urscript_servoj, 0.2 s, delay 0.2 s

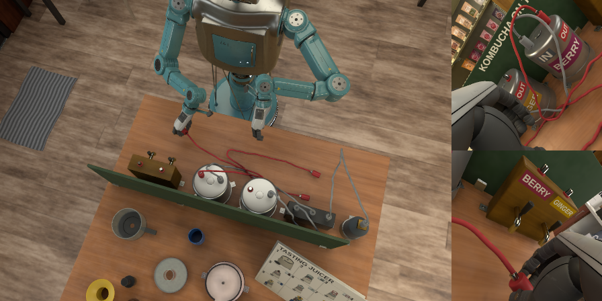R joints 43 15 -49 104 -2 -109 72, 513 -135 869, 2 -4 -100, 86 -52 4, 17, tips 16 31 124, 20 63 125, 2 63 125. L joints 81 50 -75 132 40 -99 69, 469 213 992, 7 21 -98, -100 1 -7, 32, tips 15 -23 125, 21 -70 125, 4 -71 125. Torso joints 298. Base. Camera 1039 300 2409, -30 -14 -94, -29 96 -5
servoj([0.7546, 0.2646, -0.8531, 1.8224, -0.0427, -1.9001, 1.2603]) # right
rq_move(211) # right
set_thumb([0.016, 0.031, 0.124]) # right
set_index([0.020, 0.063, 0.125]) # right
set_middle([0.002, 0.063, 0.125]) # right
servoj([1.4090, 0.8755, -1.3101, 2.3031, 0.7012, -1.7269, 1.2044]) # left
rq_move(169) # left
set_thumb([0.015, -0.023, 0.125]) # left
set_index([0.021, -0.070, 0.125]) # left
set_middle([0.004, -0.071, 0.125]) # left
set_torso([0.298])
set_base([0.000, 0.000, 0.0000])

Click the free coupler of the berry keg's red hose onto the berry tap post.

servoj([0.6927, 0.3306, -0.6953, 1.9443, -0.0256, -1.7278, 1.3702]) # right
rq_move(250) # right
set_thumb([0.022, 0.081, 0.094]) # right
set_index([0.020, 0.030, 0.108]) # right
set_middle([0.005, 0.044, 0.116]) # right
servoj([1.4093, 0.8754, -1.3100, 2.3037, 0.7014, -1.7278, 1.2046]) # left
set_thumb([0.015, -0.022, 0.125]) # left
